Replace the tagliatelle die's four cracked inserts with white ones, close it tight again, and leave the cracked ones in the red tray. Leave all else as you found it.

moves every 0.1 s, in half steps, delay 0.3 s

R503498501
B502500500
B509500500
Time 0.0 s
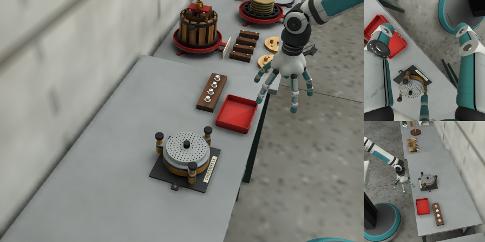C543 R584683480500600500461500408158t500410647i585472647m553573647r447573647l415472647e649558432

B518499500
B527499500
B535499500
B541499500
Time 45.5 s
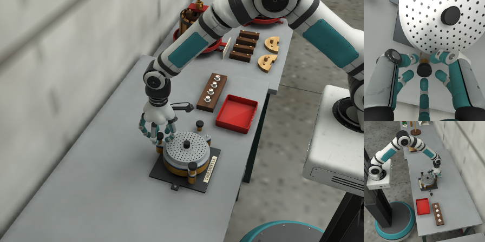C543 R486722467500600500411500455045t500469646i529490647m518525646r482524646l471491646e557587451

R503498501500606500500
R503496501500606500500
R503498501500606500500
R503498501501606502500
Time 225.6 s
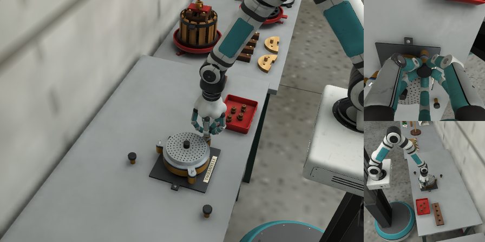C543 R528723475500600500518500402024t500480645i519494646m512515645r489516646l481494645e575571457

R503496501500608500500
R503496501500606500500
R503496501500606500500
R503496501500606500500
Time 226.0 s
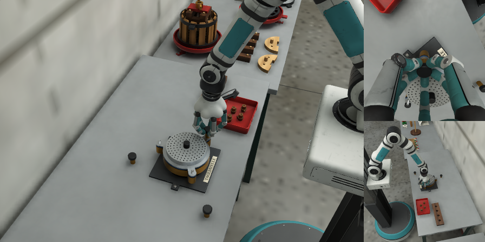C543 R528723475500600500442500418024t500480645i519494646m512516645r489516646l481494645e575571456

R503496501500606500500
R504496500500606500500
R504496500500608500500
R504496500500608500500i473509482m485481485r515477482l526506483
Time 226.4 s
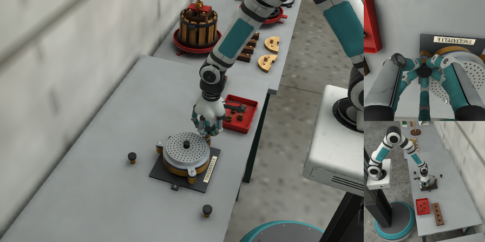C543 R528723475500600500401500483024t500480645i519494646m512516645r489516646l481494645e574571456

R504496500500606500500
R504496500500606500500
R504496500500606500500
R504496500500606500500
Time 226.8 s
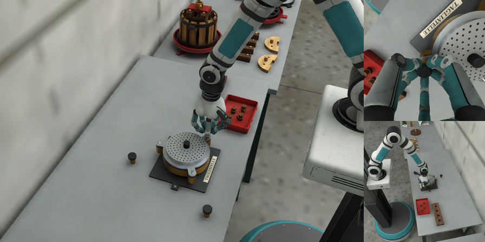C543 R528723475500600500419500558024t500480645i519494646m512516645r489516646l481494645e574571456

R504496500500606500500
R504496500500608500500
R504496500500608500500
R504496500500606500500
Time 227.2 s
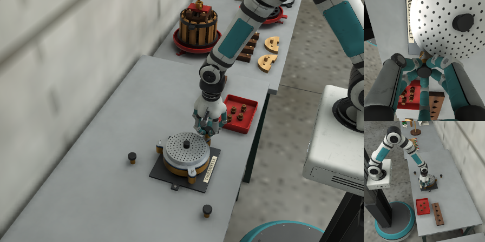C543 R528723476500600500484500599024t500480645i519494646m512516645r489516646l481494645e574571456

R502496499500606500500
R502496499500606500500
R503496501500606500500
R503496501500608500500t500514492i479507487m488486490r511482488l521504488
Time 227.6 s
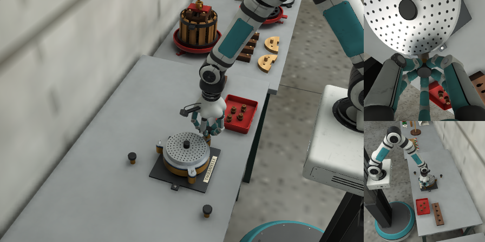C543 R528723476501600500559500581024t500480645i519494646m512516645r489516646l481494645e574571457

R502496499500608500500t500505497i492503496m496495497r504493496l507502496
R502496499500602500500t500499500i501500500m500501500r500501500l499500500
R503496501500566500500
R503496501500526500500m500500499r499500500
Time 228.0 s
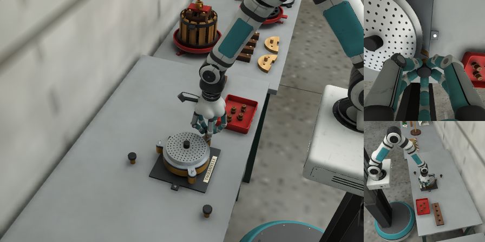C543 R528723475500600500599500514024t500480645i519494646m512516645r489516646l481494645e574571457

Rt500500499i500500499m500500499r499500499l500499499
Rt500497499i502499499m501502499r498501499l498499499
Rt500492500i508498500m504506500r495506500l493497500
R503498501501490502500t500491501i509497500m505507501r495507501l492497501
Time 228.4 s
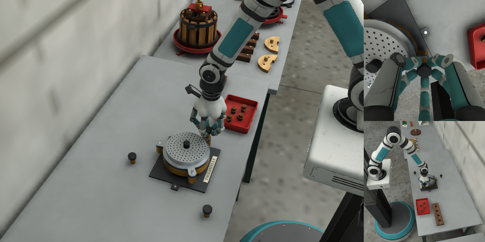C543 R528723475500600500599499484028t500478646i521493646m513518645r488518646l479494646e575571457

R503498501500452500500t500494502i507498501
R502498499500414500500t500498501m502503501l497499501
R502498499500398500500i501500500r499501500
R503498501500396500500
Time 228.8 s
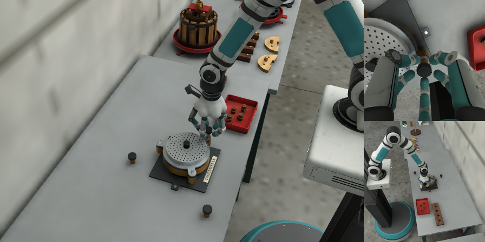C543 R528722475500600500600500499044t500469646i529491646m517524646r483524646l472491646e575571457

R503498501500394500500
R503498501500394500500
R503498501498394501500
R503498501498394501500
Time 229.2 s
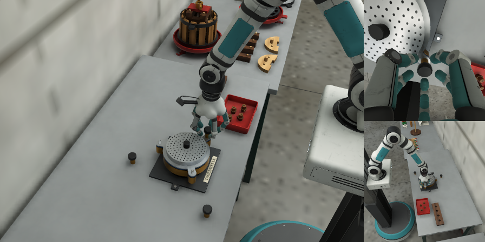C543 R528722475501600500572499569046t500469647i530491646m518525646r482525646l471490647e575571456

R504500503500396500500
R503500501500396500500
R503498501500394500500
R503498501500394500500
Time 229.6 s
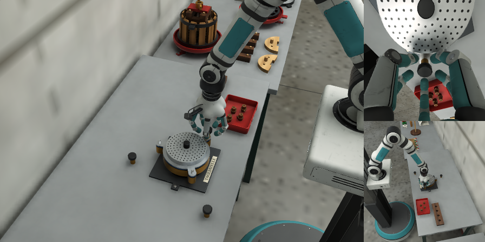C543 R528722475500600500502500600046t500469647i530491646m518525646r482525646l471490647e575571456

R503498501500396500500
R501498502500396500500t500502500i499500500m499499500r501499500l502501500
R501498502500394500500t500506500i495501500m497496500r503496500l505502500
R503498501500404500500t500509500i492502500m495494500r505493500l508503500
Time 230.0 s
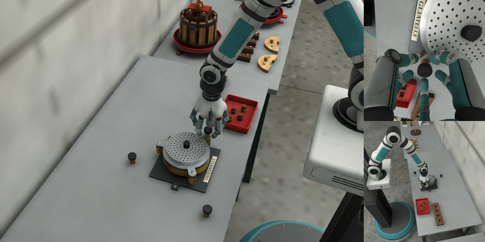C543 R528723475500600500431500573046t500469647i530491646m518525646r482525646l471490647e575571456

R503498501500442500500t500506500i490503500m494492500r506491500l510503500
Rt500505500i496502500m497496500r503496500l505501500
Rt500504500i495502500m497496500r503496500l504501500
Rt500503499i497501498m498497498r502497498l504501498
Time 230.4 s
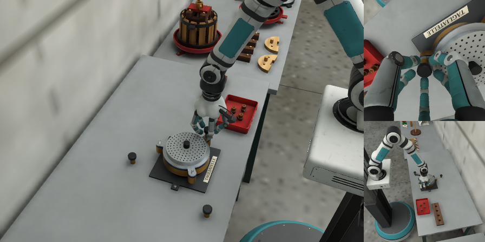C543 R528722475500600500401500517032t500477647i523492647m514519646r486519647l477493647e575571456

R503498501500510500500t500510494i486505492m491488492r509487491l516505491
R503500501500548500500t500517490i477507485m486480485r515480484l524508484
R503498501498586501500t500513492i482506489m488484489r512483488l520506488
R503496501498602501500t500513492i481506489m487484488r512483488l520506488
